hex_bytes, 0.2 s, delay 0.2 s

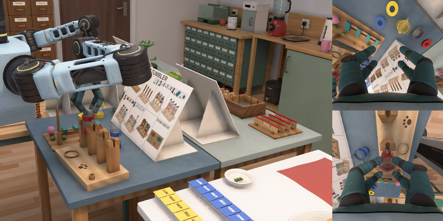R -257 474 1215, 0 100 0, -81 0 -59, 18, tips 19 -17 130, 19 17 130, -19 19 131, -19 -20 130. L -286 441 1525, 10 99 -4, 46 -1 89, 49, tips 19 32 131, 19 -33 131, -19 -32 131, -19 33 131. Base. Camera 661, 1 36 93, 100 -4 0

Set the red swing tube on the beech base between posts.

7F0800830800800800F8C8008008008008008008008008008008008008038028018008008008FF800800800800800800800800800800800800800800800
